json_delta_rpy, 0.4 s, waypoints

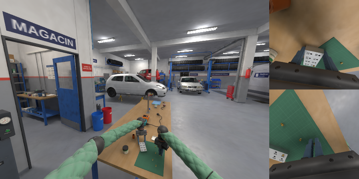R 861 135 897, -6 3 -100, -28 -96 -1, 7. L 928 333 880, -35 -22 -91, 52 -85 0, 56. Camera 152 44 1560, 89 43 -15, 43 -90 0

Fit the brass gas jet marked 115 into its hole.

{"right": {"position": {"x": 7.1, "y": 20.2, "z": 15.0}, "rotation": {"roll": 4.8, "pitch": -7.6, "yaw": 9.6}, "grip": 0.07}, "left": {"position": {"x": -0.3, "y": -0.3, "z": 0.1}, "rotation": {"roll": 0.0, "pitch": -0.1, "yaw": 0.0}, "grip": 0.42}}
